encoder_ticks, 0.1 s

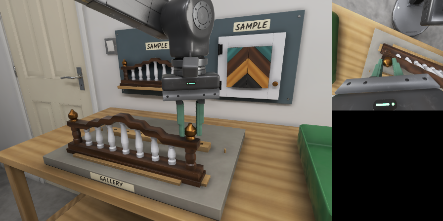R joints 49 18 92 0 70 128, 279 -350 154, 1 0 -100, -6 100 0, 26. Torso joints 384. Camera -130 -328 327, 95 7 -30, 5 -100 -5
2606,2252,3095,2052,2840,3500,26,384

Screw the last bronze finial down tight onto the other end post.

2605,2252,3097,2051,2838,3814,41,384
